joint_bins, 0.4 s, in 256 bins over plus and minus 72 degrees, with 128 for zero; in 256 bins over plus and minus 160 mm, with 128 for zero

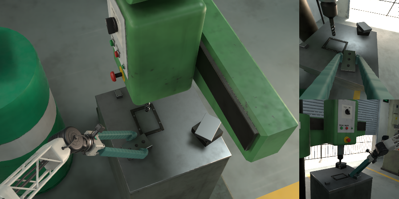R joints -3 -3 123 -47 34 71, 764 -132 47, 55 -38 -75, -57 -82 0, 69. Torso joints 190. Camera 157 -444 1450, 50 21 -84, 41 -91 1

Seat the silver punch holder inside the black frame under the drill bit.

138 125 125 158 115 77 71 128
